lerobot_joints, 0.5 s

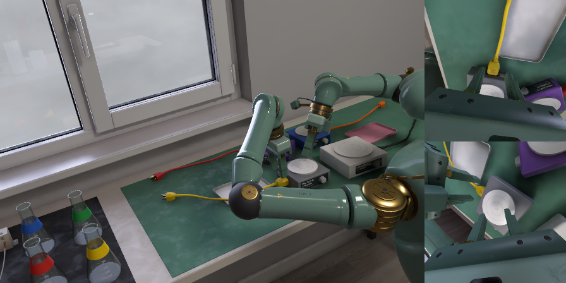R joints 135 -7 -80 76 -90 87 -158, 479 203 953, -8 48 -87, 61 -67 -43, 40. L joints 129 65 -73 113 -123 145 84, 487 303 926, -2 -10 -99, 100 -7 -1, 44. Torso joints 80. Camera -360 880 1544, 82 -36 -44, -45 -88 -13
{"right_j1.pos": 135.1, "right_j2.pos": -6.9, "right_j3.pos": -79.8, "right_j4.pos": 76.1, "right_j5.pos": -90.4, "right_j6.pos": 87.3, "right_j7.pos": -157.8, "right_grip.pos": 37, "left_j1.pos": 129.2, "left_j2.pos": 65.1, "left_j3.pos": -72.6, "left_j4.pos": 113.3, "left_j5.pos": -123.4, "left_j6.pos": 144.7, "left_j7.pos": 83.7, "left_grip.pos": 40, "t1.pos": 80.5}

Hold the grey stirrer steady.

{"right_j1.pos": 142.2, "right_j2.pos": -4.3, "right_j3.pos": -76.9, "right_j4.pos": 71.0, "right_j5.pos": -86.7, "right_j6.pos": 96.1, "right_j7.pos": -164.9, "right_grip.pos": 37, "left_j1.pos": 148.9, "left_j2.pos": 64.8, "left_j3.pos": -88.0, "left_j4.pos": 102.2, "left_j5.pos": -127.1, "left_j6.pos": 155.1, "left_j7.pos": 65.8, "left_grip.pos": 40, "t1.pos": 80.9}
